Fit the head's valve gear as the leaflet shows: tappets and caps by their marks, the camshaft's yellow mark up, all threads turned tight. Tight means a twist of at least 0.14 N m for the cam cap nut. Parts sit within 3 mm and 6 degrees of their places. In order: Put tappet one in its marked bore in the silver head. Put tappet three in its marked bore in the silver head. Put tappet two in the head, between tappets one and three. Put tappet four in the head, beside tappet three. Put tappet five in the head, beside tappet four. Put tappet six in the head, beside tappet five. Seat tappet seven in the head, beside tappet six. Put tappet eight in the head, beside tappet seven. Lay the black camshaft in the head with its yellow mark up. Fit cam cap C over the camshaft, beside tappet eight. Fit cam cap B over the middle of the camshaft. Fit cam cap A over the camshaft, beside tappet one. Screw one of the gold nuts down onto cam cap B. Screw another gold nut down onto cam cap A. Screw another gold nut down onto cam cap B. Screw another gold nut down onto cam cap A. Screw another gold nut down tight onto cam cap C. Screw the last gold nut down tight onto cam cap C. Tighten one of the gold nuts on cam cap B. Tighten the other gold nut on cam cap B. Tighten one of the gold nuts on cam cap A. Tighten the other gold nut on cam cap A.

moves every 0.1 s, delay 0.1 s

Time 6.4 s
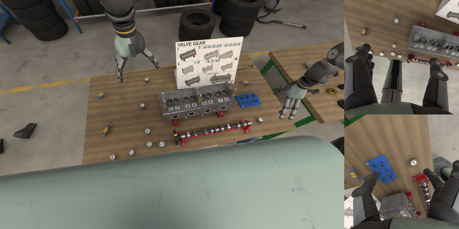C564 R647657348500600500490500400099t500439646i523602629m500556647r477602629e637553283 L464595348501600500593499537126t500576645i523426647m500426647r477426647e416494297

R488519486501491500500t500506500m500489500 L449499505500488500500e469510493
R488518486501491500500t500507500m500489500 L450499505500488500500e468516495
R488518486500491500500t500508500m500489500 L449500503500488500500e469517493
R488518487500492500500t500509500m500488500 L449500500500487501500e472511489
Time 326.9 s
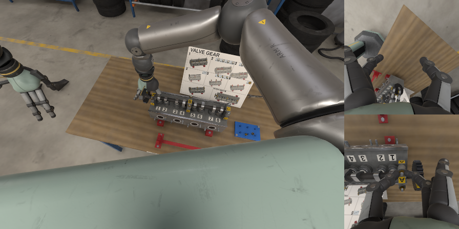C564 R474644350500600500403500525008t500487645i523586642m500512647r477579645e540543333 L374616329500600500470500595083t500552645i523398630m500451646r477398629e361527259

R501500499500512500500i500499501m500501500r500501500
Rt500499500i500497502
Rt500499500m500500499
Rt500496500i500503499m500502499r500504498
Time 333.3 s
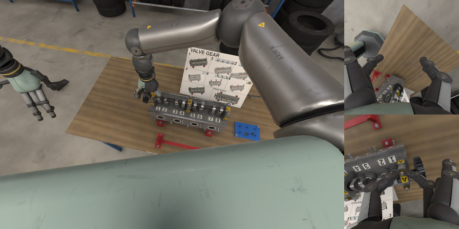C564 R474645350500600500408500538014t500484643i523590639m500515645r477589640e540546333 L374616329500600500470500595083t500552645i523398630m500451646r477398629e361527259

R501498499500468500500m500499500
R501499499500455500500t500500501i500504497r500505496
R502499499500449500500t500498501i500508494m500501500r500509493
R502499499499448500500i500509493m500502501e490484496
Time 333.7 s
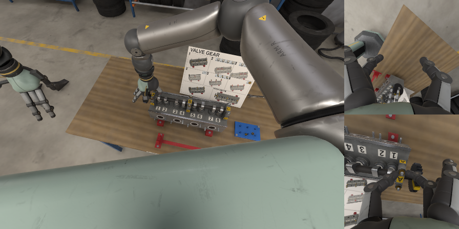C564 R473644350500600500401500486013t500484644i523592638m500515646r477590639e539541333 L373615329500600500470500595083t500552645i523398630m500451646r477398629e361527259

R502499499499449500500t500498501i500507494r500507495
R501499499500448500500i500505496
R501500499500448500500t500498500i500504497m500501500r500504497
R502500499500449500500t500499500m500501500r500504496e491486495
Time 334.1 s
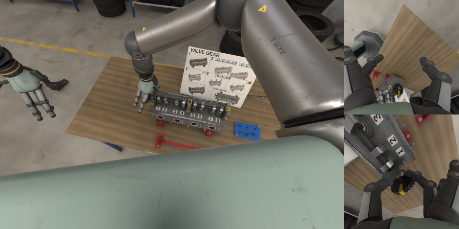C564 R473644350500600500440500420017t500482645i523600631m500517646r477596635e536534331 L374616329500600500470500595083t500552645i523398630m500451646r477398629e361527259

R502499499499449500500t500499500i500501499r500504496
R502499499499449500500e494494497
R501499499500448501500r500507494e498499499
R501499499500448501500i500503498r500508493e498502500
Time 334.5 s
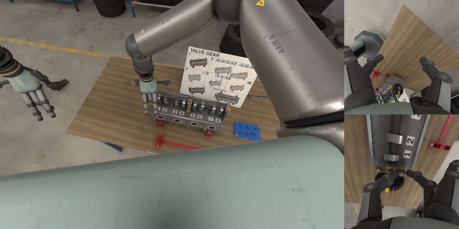C564 R474644350501600500512500401018t500481645i523600631m500518646r477596634e533529330 L374616329500600500470500595083t500552645i523398630m500451646r477398629e361527259

R501499499500448500500r500507494e498502500
R501499499500451500500t500501500i500502498m500499500r500502498e498503500
R501501499500462500500t500504500i500501499m500495500
R501502499499475500500
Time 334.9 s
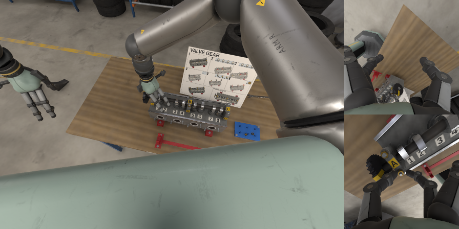C564 R473644350500600500576500435018t500481645i523602629m500517646r477603629e533529330 L374616329500600500470500595083t500552645i523398630m500451646r477398629e361527259

R501501498500488500500t500502500m500495500
Rt500500501m500498500
R502499499500500500500t500504499i500498501m500495498r500499501
R502499499500501500500t500508497i500494505m500489495r500494505
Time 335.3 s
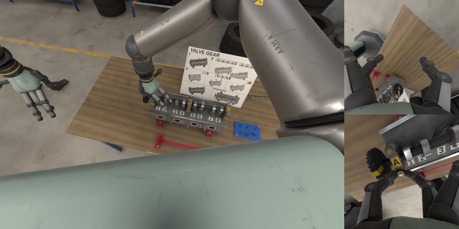C564 R473645350500600500585500448013t500483645i523603629m500513647r477602629e532528329 L374616329500600500470500595083t500552645i523398630m500451646r477398629e361527259

R502500499500508500500t500511495i500494505m500486493
R502500499500517500500i500494505m500487494r500494505
R501499499500529500500t500511496i500494505r500494505
R501499499501540500500i500493505r500494505
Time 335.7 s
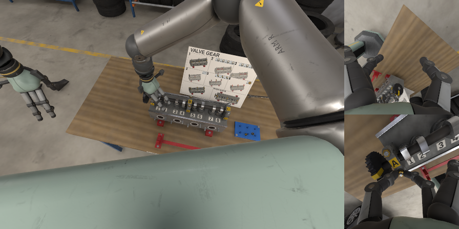C564 R473645350501600500570500428008t500484644i523595635m500511645r477596635e533531330 L374616329500600500470500595083t500552645i523398630m500451646r477398629e361527259

R502499499501544501500i500493504r500493505
R503500500501545500500i500493504m500486495
R505500501500546499500i500493504
R507500501500546499500i500493504r500497502
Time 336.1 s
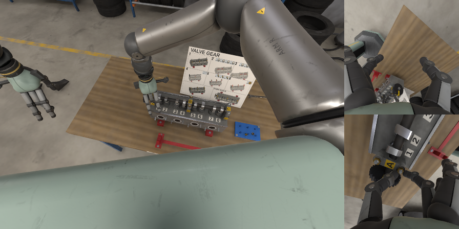C564 R472645349499600500520500402008t500484645i523588640m500510645r477589640e536535332 L374616329500600500470500595083t500552645i523398630m500451646r477398629e362527259

R510500501500546499500i500493504r500496502
R513500500500547498500i500493503
R515499497500547498500t500511496i500495503m500495498
R515499495500545498500i500497501r500498501e502510501 Le501500503
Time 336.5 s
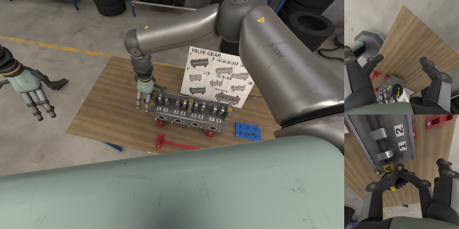C564 R472644350498600501447500415000t500491643i523579644m500502643r477585642e541543332 L375616329500600500470500595083t500552645i523398630m500451646r477398629e363527258

R511501495499535498500t500503499i500505498m500498499r500504498e497503500
R510503494499524498500t500494502i500515491m500506501r500512492e495498499
R508504494499512498500t500488503i500517490m500510502r500516488
Rt500488503i500513491m500509501r500513490
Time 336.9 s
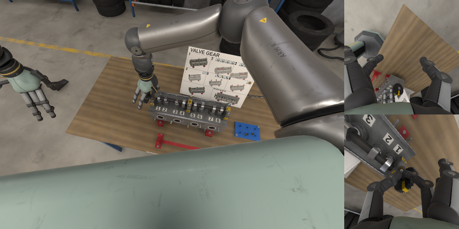C564 R473644350499600501419500442006t500488643i523590639m500512646r477594636e540543333 L374616329500600500470500595083t500552645i523398630m500451646r477398629e361527259

Rt500490502i500511492m500508501r500509493
Ri500508494m500505500
Rt500498500m500501500
Ri500503497
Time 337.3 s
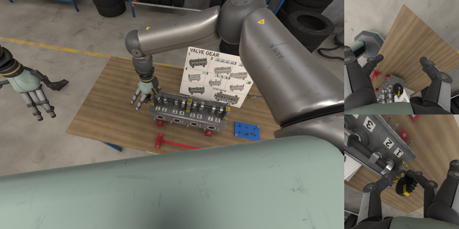C564 R473645350500600500419500442022t500480645i523601631m500519647r477603629e539543333 L373616329500600500470500595083t500552645i523398630m500451646r477398629e361527259

Rt500501500
Ri500501499m500499500
R502493499
R501483499
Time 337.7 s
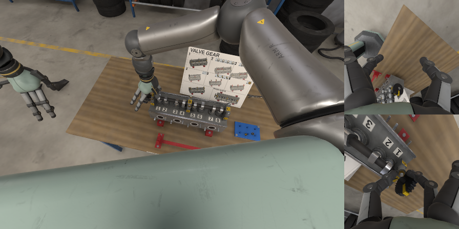C564 R474645350500600500419500441020t500480645i523603629m500518646r477603629e539543333 L374616329500600500470500595083t500552645i523398630m500451646r477398629e361527259

R501476499e500485499
R501476498e497478497
R501483499e497482497
R501492498e496492498
